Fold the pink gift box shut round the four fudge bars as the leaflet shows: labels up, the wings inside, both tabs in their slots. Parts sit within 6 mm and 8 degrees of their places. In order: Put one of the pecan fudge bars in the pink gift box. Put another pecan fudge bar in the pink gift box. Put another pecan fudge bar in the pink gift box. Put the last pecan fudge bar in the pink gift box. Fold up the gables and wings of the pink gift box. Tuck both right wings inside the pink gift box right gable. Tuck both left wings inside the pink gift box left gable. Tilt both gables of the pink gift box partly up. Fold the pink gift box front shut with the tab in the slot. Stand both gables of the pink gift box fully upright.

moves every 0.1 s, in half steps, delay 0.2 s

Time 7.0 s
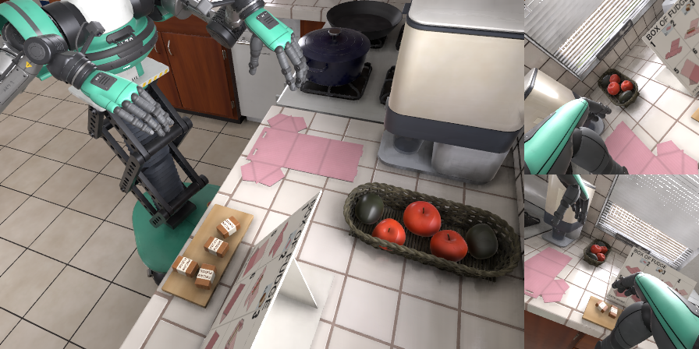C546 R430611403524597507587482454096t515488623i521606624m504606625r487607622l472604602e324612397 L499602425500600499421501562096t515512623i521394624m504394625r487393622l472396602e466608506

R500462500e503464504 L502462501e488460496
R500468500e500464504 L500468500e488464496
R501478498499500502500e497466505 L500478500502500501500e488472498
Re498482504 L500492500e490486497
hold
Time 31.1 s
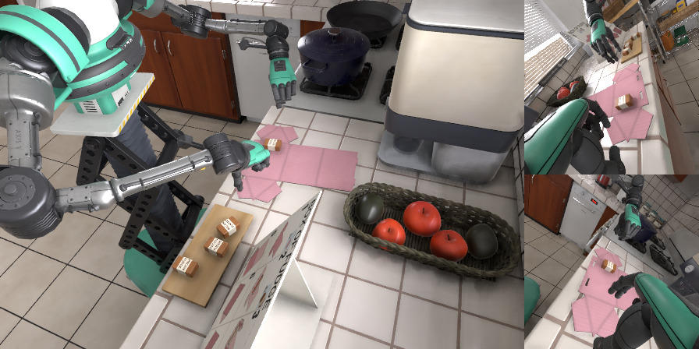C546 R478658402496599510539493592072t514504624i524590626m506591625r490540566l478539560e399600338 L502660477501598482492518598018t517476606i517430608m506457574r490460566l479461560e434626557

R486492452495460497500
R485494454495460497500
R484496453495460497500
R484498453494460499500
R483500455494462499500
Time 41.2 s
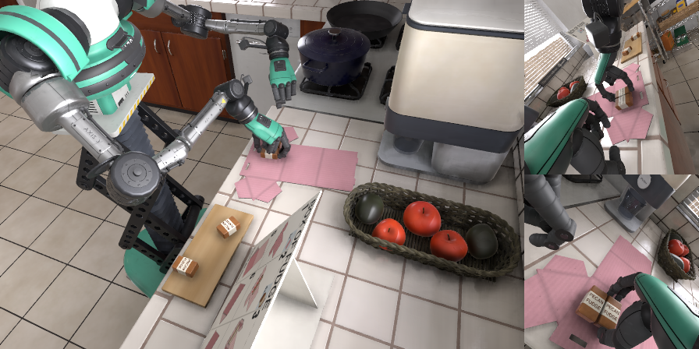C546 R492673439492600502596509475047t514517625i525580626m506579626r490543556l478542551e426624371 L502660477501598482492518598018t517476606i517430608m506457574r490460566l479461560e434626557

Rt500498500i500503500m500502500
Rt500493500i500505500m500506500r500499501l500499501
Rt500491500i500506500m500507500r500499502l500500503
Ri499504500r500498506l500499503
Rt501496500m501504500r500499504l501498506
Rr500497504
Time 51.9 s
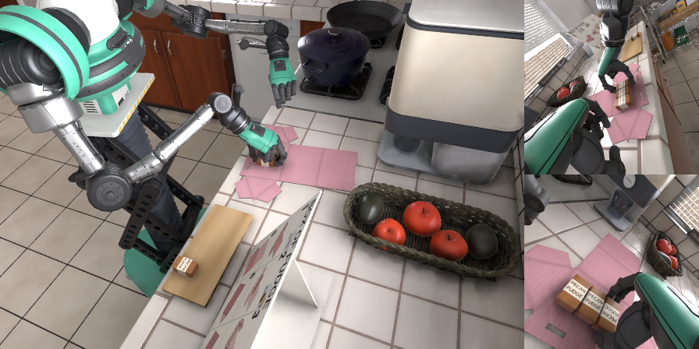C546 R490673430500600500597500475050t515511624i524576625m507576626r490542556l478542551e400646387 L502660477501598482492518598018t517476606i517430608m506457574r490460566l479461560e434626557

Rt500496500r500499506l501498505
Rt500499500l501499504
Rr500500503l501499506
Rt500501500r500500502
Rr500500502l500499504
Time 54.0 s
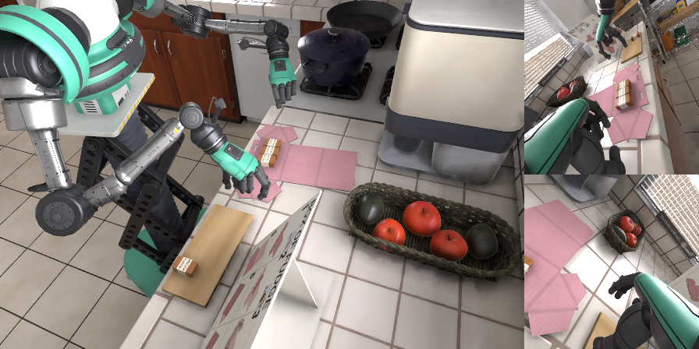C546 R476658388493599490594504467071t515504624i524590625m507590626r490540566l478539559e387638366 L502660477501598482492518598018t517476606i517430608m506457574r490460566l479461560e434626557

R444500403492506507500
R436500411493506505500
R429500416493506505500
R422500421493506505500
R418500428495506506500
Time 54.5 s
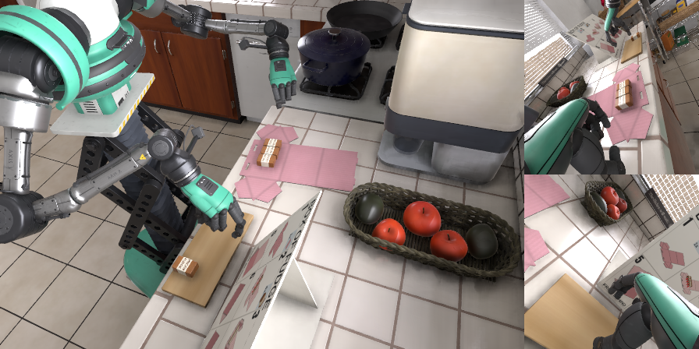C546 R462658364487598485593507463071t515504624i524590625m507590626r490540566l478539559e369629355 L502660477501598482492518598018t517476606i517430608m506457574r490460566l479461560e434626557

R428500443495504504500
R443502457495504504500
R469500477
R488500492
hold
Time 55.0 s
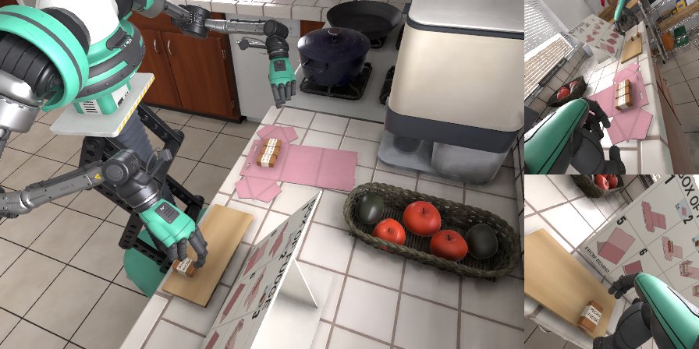C546 R444658348483597481591508459071t515504624i524590625m507590626r490540566l478539559e348622359 L501660477501598482492518598018t517476606i517430608m506457574r490460566l479461560e434626557

hold
R502520501t500503500i500497500m500497500
R504540502500498500500t500504500i500498500m500498499
R504550502t500508500i500496500m500496499r500500498l501500498
R502546501t500501500i500499500m500499500r500500501l501500500e496500503
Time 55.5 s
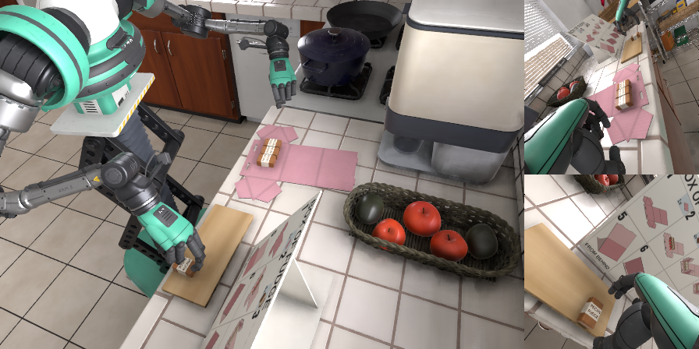C546 R444661348482597481591509459069t515505624i524588625m507588626r490540566l478539559e347622360 L502660477501598482492518598018t517476606i517430608m506457574r490460566l479461560e434626557

R502542501r500500501
R500536500l500500501
R499522502
Rt500502500i501497500m500497500
Rt500508500i501491501m500492500
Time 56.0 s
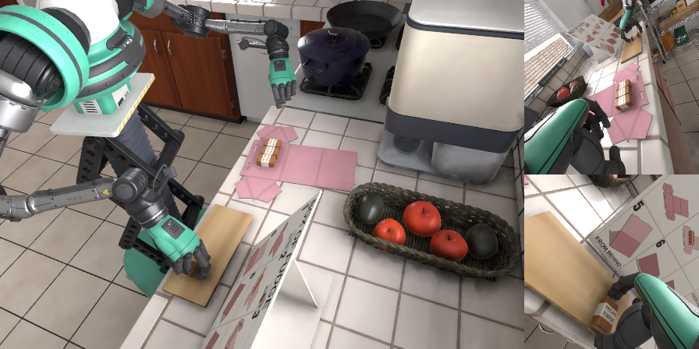C546 R445670348484597480591507460064t515507624i523585625m507587625r490540566l479539559e346623361 L501660477501598482492518598018t517476606i517430608m506457574r490460566l479461560e434626557

Rt500512500i501488501m500488500
Rt500501500i501498501m500499500
Rt500504500i501495500m500499500r500500499l500500499
R493514501t501508499i501493499m500498499r500500497l500500497
Rt501513498i501490499m500493498l501500497
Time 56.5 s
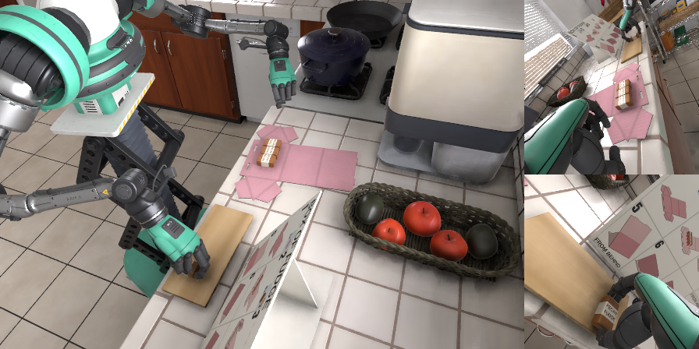C546 R446670348485597480592506460052t515514625i522583626m507579626r490540566l479539559e345623361 L502660477501598482492518598018t517476606i517430608m506457574r490460566l479461560e434626557

Rr500500497
Rt500509499i501489500m500492499r500500497l501501498
Ri501489500l500500498
Rt499509499m500491499r500500497l500500498
R493508501r500500497l500500498
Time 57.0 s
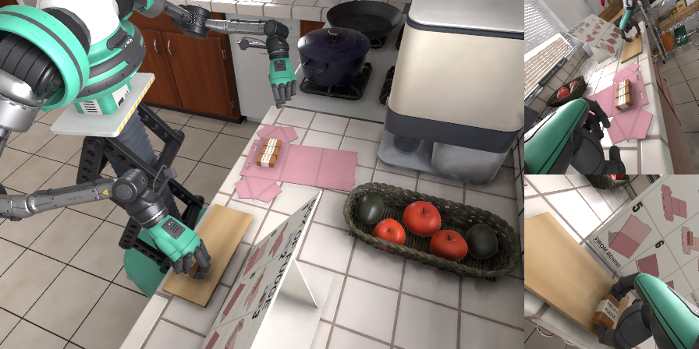C546 R446670348485597480592506460046t516519624i522581625m507579625r490540562l479540556e346623361 L502660477501598482492518598018t517476606i517430608m506457574r490460566l479461560e434626557

R493484501t499510498m499491498l500501498
R498456504t500511498r500501497l500501498
R520434517503498506500
R542436537504496509500t501514498i499495499m500493498l500501498
R559460560505494512500
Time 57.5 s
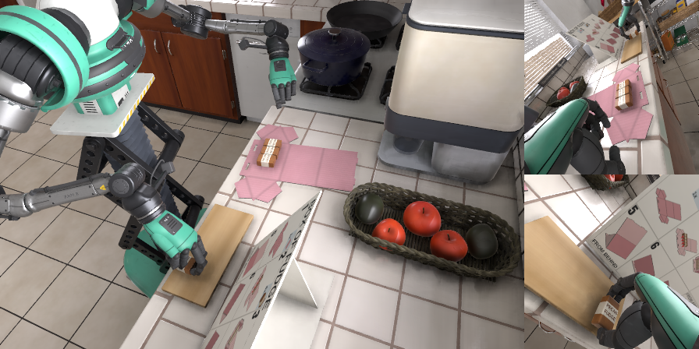C546 R445665349483597481591508460045t515517624i524577625m506577625r490541558l479541553e346623361 L501660477501598482492518598018t517476606i517430608m506457574r490460566l479461560e434626557

R570482574507494513500r500501499
R569490585505494507500
R560490592503494499500
R548488599502494492500t502514498r499501499
R541488603502494488500
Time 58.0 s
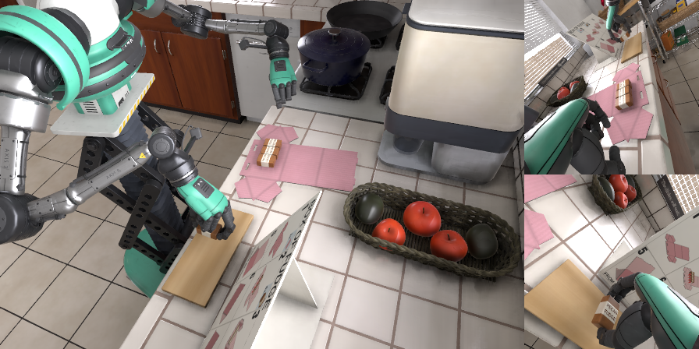C546 R460657366476596483592517465045t515517624i523577625m507577625r490542557l478541551e370625351 L502660477501598482492518598018t517476606i517430608m506457574r490460566l479461560e434626557

R541490604500494487500
R541494603500494487500
R544498602500494491500
R547502601497494496500
R550506600497496501500
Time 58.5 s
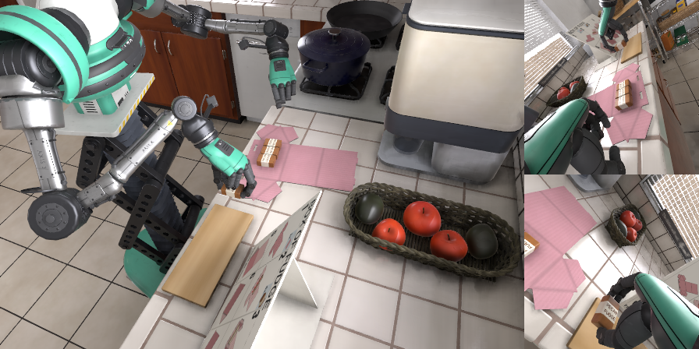C546 R471655392487598483595508469045t516517624i523578625m507577625r490542556l478541551e388634360 L501660477501598482492518598018t517476606i517430608m506457574r490460566l479461560e434626557

R550512598498496504500
R548522590498496504500
R544532577496496503500
R531542554
R517544532501498498500
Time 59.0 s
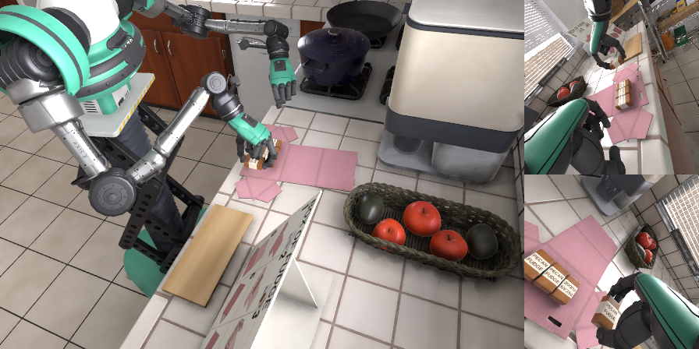C546 R484659417485597479596509473045t516517624i523578625m507577625r490542556l478541551e408640378 L502660477501598482492518598018t517476606i517430608m506457574r490460566l479461560e434626557

R505532512
hold
hold
hold
R500514496500498500500
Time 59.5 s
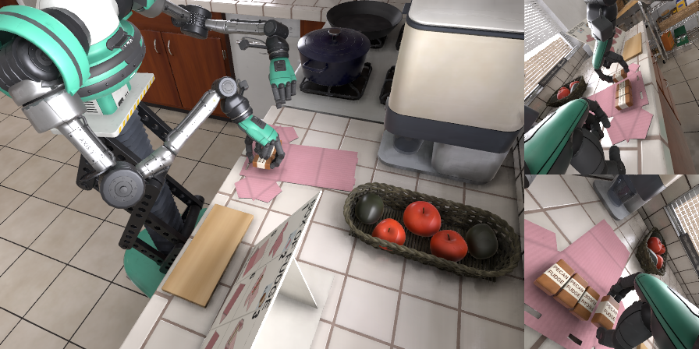C546 R487666423486597479596508474045t516517624i523578625m507577625r490542556l478541551e410641384 L502660477501598482492518598018t517476606i517430608m506457574r490460566l479461560e434626557

R501528494t500513498m500494499r500501500e493498487
R501532494500498500500
R500526496t500510499i500496500m500495499
R499516497t500503500i500498500m500498500r500499500
R500506500t500499500i500501500m500500499r500499500
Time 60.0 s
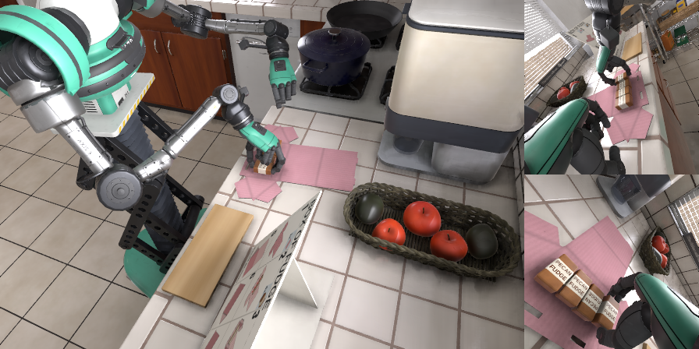C546 R487671422486597479596508475045t516517624i523578625m507577625r490543556l478541551e409641382 L502660477501598482492518598018t517476606i517430608m506457574r490460566l479461560e434626557

Rt500499500i500502500m500501500
Rt500499500i500503500m500502500
Rt500498500i500504500m500503500
Rt500494500i500508500m500506500r500500501l500499501
Rt500491500i501512500m500508500r500500503l501498503
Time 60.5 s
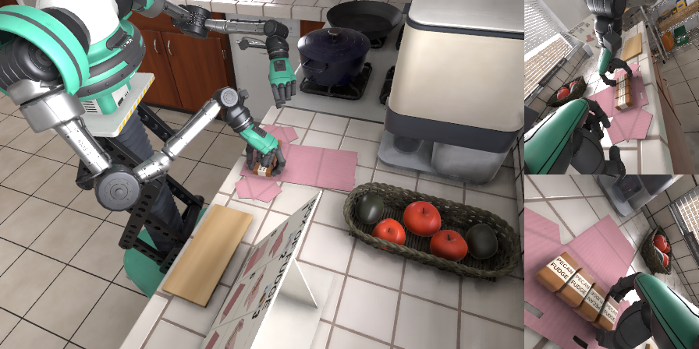C546 R487673422486597479596508475049t515514625i523578625m507579625r490542556l478541551e408641382 L501660477501598482492518598018t517476606i517430608m506457574r490460566l479461560e434626557

Rt500494500i501513500r500499504l501498505
Ri502512500r500498507
Ri502509500r500499505
Rr500499504l500500502
Rr500500502
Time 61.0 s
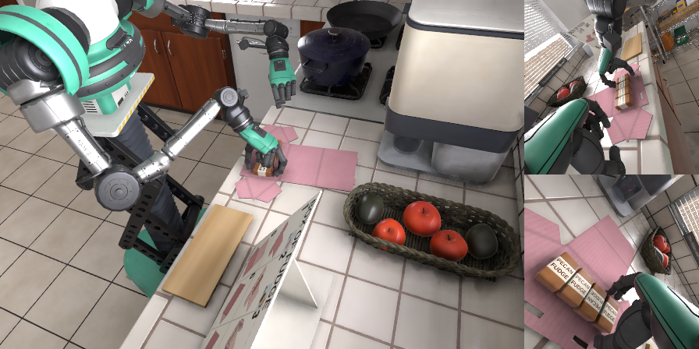C546 R487673422487597479596508475067t515507625i523590625m507587625r490540562l479539556e408641382 L501660477501598482492518598018t517476606i517430608m506457574r490460566l479461560e434626557

Ri501503500r500500502l500500502
Ri501502500
R500500500i501501500l500500502
R500478500
R500452500i501500500
R499434497i500496500
R497434492502498501500i499495500
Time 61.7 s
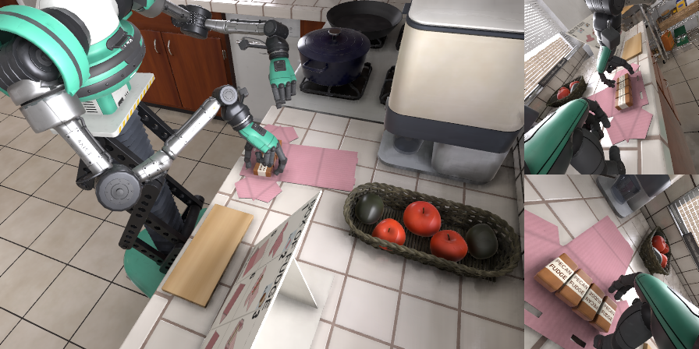C546 R487670422486597479596508475068t515506624i525592625m507587625r490540566l478539559e409641382 L502660477501598482492518598018t517476606i517430608m506457574r490460566l479461560e434626557

R494454486504486500500
R490476479506472497500
R488492476509466496500
R486498470510464494500
R487500469510464494500
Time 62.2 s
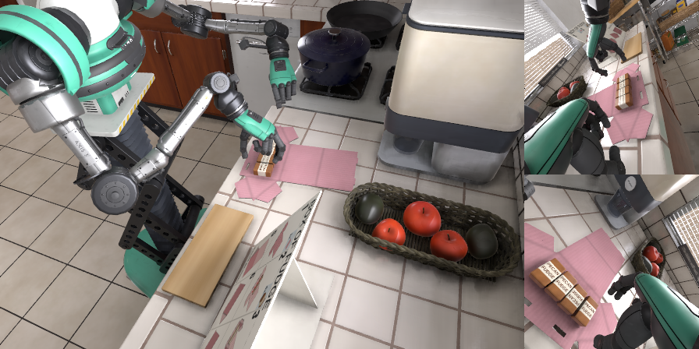C546 R486658419490598480599507488066t515506624i524588625m507587625r490540566l478539559e409639378 L502660477501598482492518598018t517476606i517430608m506457574r490460566l479461560e434626557

R487502469510462494500
R487502469512462495500
R487504469512464495500
R487504469512464495500
R487504469510464494500
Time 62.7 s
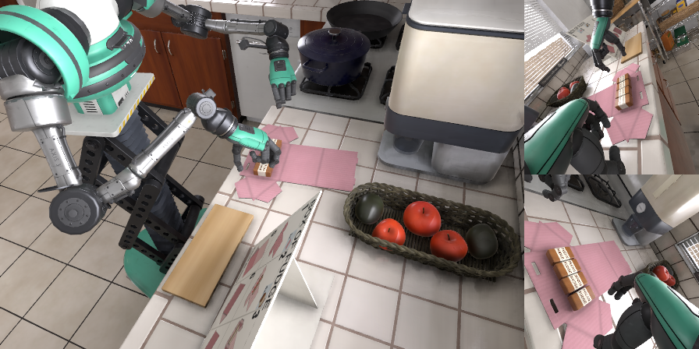C546 R483659411500599488597502522066t515506624i524587625m507587625r490540566l478539559e396635363 L502660477501598482492518598018t517476606i517430608m506457574r490460566l479461560e434626557

R486504466510464494500
R486504466512464495500
R488504467512464495500
R488504467510464494500
R488504467510464494500
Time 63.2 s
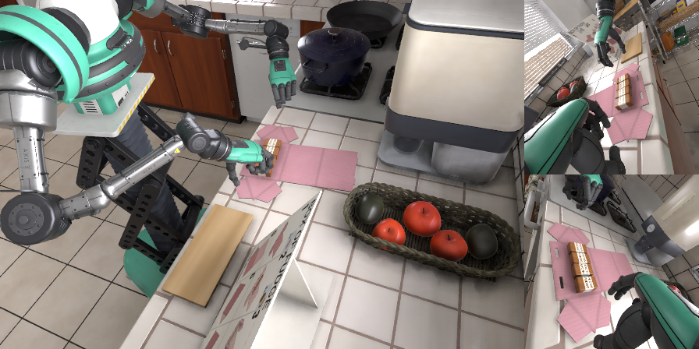C546 R480660403507600499585495553066t515506624i524587625m507587625r490540566l478539559e385625350 L502660477501598482492518598018t517476606i517430608m506457574r490460566l479461560e434626557

R490504468512462495500
R490506468511462497500
R490504468509466496500
R492502480506478497500
hold
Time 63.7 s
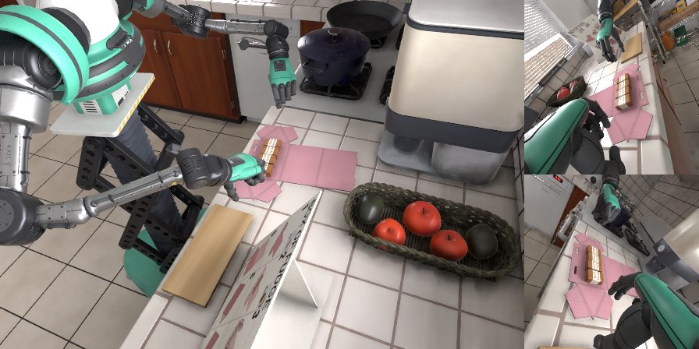C546 R477661396510599511562485577066t515506624i524587625m507587625r490540566l478539559e381616343 L502660477501598482492518598018t517476606i517430608m506457574r490460566l479461560e434626557

hold
hold
hold
Rt500498500i499502500m499495499
Rt500492501i497509501m498478490
Rt500486500i494512500m498464472
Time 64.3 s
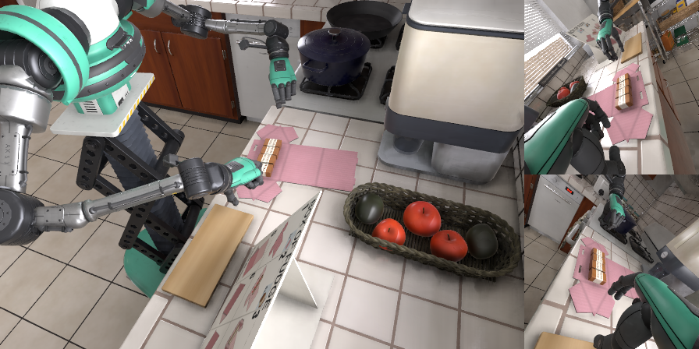C546 R477661394510598514557483580066t515506624i524587625m507587625r490540566l478539559e381615343 L502660477501598482492518598018t517476606i517430608m506457574r490460566l479461560e434626557

Rt500484498i494512499m500464460
Ri494510498m502478461
Rm502492476
hold
Rm500500496
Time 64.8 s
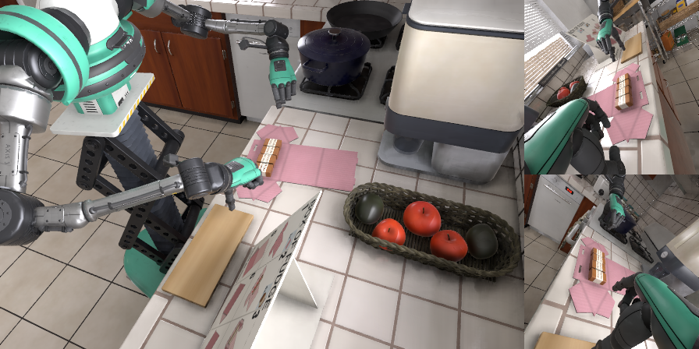C546 R477661394510599514557483580069t515490624i517603625m506545586r490540566l478539559e381615343 L502660477501598482492518598018t517476606i517430608m506457574r490460566l479461560e434626557

hold
Rt500506502i500498501m500500499
R500502500t500513501i500493501 L500502500
R501504503t500515500i500488501 L499504497
R500506504t500512498i500487499 L497506496
R502508505t500509493i500488492 L498508495
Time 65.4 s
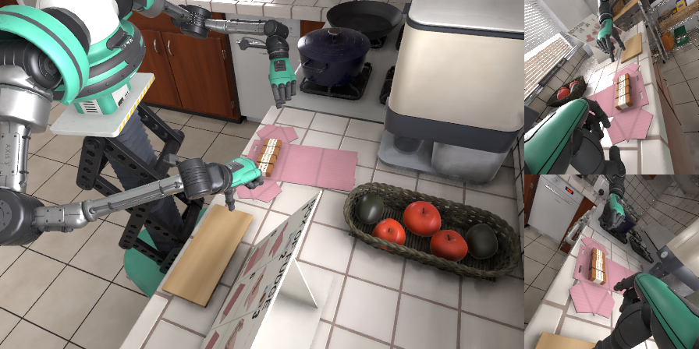C546 R477662394510599514557483580064t515493624i515602625m506544574r490540566l478539559e381615343 L502660477501598482492518598018t517476606i517430608m506457574r490460566l479461560e434626557

R502508505t500511486i500488484 L498510495
R502508505t501510485i501489484 L498510495
R502510505t501509489i501490490 L498510495
R502512505t501509495i501495498 L498510495
R501512507t500505498i501498499m500500499 L497512494
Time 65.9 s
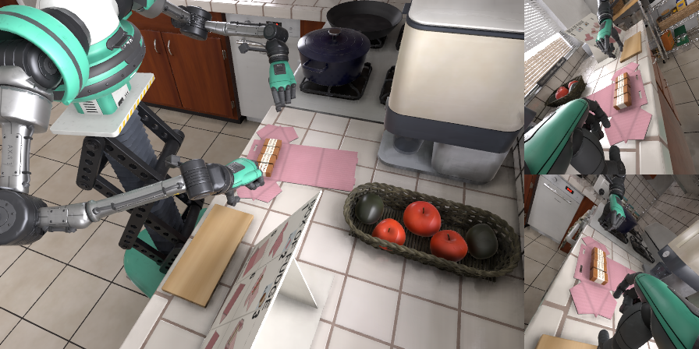C546 R477664395510598514557483580033t516514612i515579611m506544574r490540566l478539559e381617344 L501663476501598482492518598018t517476606i517430608m506457574r490460566l479461560e433627556

R501512507t500501499i500498499m499500500 L497512494
R503514508t500502499i500496499 L497514492
R503514508i500496500m500500501 L497514492
R501514507t500503500 L497514492
R501512507t500501499i500497499m501500500 L498512495
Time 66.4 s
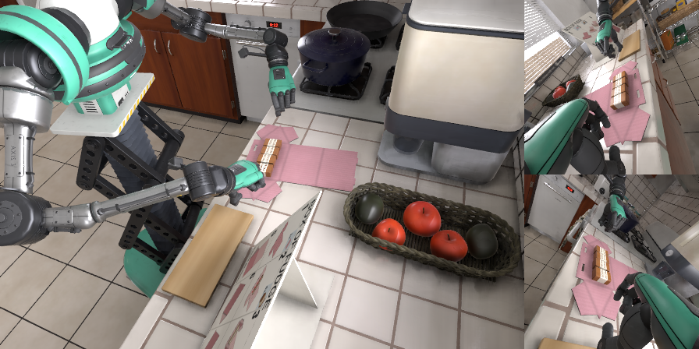C546 R477667397510598514557483580023t516520607i517573607m506544574r490540566l478539559e382619345 L501666474501598482492518598018t517476606i517430608m506457574r490460566l479461560e433628555

R501512507t501509498i502490497m500500497r500500498l501500498 L498510495
R502510505t501500500i500499500m500499500r500500501l501500500 L498510495
R502510505t500500501i499503501m500500501r500500501 L498510495
R502508505i499506502 L497510496
R502506505l500500501 L497508496
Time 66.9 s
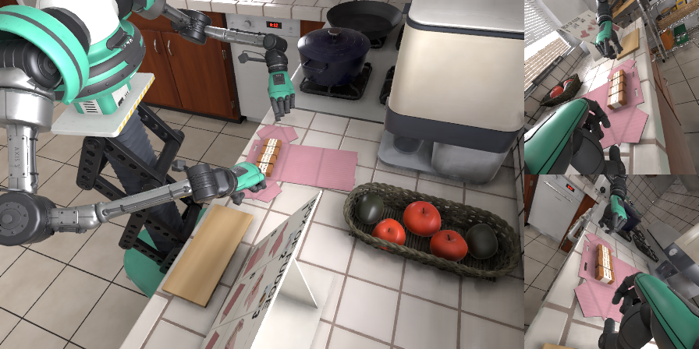C546 R478670399510598514557483580012t517527605i518564606m506543573r490540565l479539558e382621347 L500669473501598482492518598018t517476606i517430608m506457574r490460566l479461560e433629553

R501506503 L497506496
R501506503 L497504496
R501506503 L499504497
hold
hold
